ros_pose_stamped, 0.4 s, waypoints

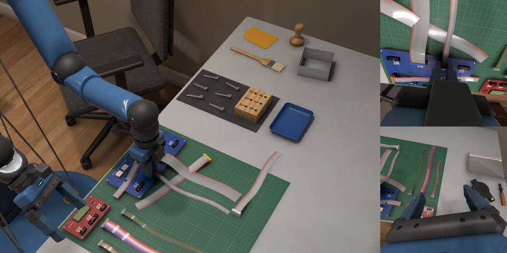R 533 -222 967, 71 -1 -71, 19 -96 20, 94. L 567 64 835, -2 0 -100, -13 -99 0, 17. Camera 1088 -629 1946, -33 59 -74, 89 45 -4
right_pose: {position: {x: 0.5331, y: -0.2223, z: 0.9671}, orientation: {x: 0.915, y: 0.129, z: 0.378, w: 0.057}}
right_gripper: {position: 0.0940}
left_pose: {position: {x: 0.5670, y: 0.0642, z: 0.8347}, orientation: {x: -0.998, y: 0.063, z: 0.011, w: 0.002}}
left_gripper: {position: 0.0165}

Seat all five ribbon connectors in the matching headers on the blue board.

right_pose: {position: {x: 0.5336, y: -0.2222, z: 0.9666}, orientation: {x: 0.915, y: 0.129, z: 0.377, w: 0.057}}
left_pose: {position: {x: 0.5672, y: 0.0641, z: 0.8344}, orientation: {x: -0.998, y: 0.065, z: 0.012, w: -0.001}}
left_gripper: {position: 0.0435}
